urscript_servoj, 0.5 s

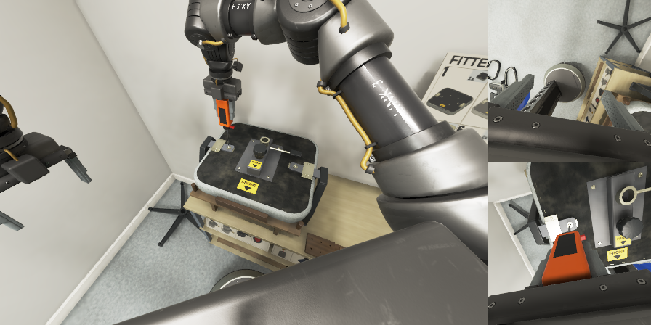R joints 118 -4 -127 57 -73 45 4, 633 -86 417, 0 0 -100, -59 -81 0, 42. L joints 145 38 -126 130 -74 38 -135, 378 314 453, -11 12 -99, 81 -57 -16, 110. Torso joints 811. Base. Head -15 50. Camera 125 -20 752, 62 -17 -77, -26 -97 0
servoj([2.0641, -0.0717, -2.2226, 0.9870, -1.2740, 0.7793, 0.0722]) # right
rq_move(158) # right
servoj([2.5288, 0.6660, -2.2070, 2.2679, -1.2937, 0.6622, -2.3614]) # left
rq_move(0) # left
set_torso([0.811])
set_base([0.000, 0.000, 0.0000])
set_head([-0.2615, 0.8719])

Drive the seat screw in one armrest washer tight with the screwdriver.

servoj([2.0273, -0.0587, -2.2067, 1.0044, -1.2555, 0.7345, 0.0924]) # right
rq_move(181) # right
servoj([2.5243, 0.6621, -2.2091, 2.2596, -1.2943, 0.6614, -2.3671]) # left
set_base([0.000, 0.000, 0.0001])
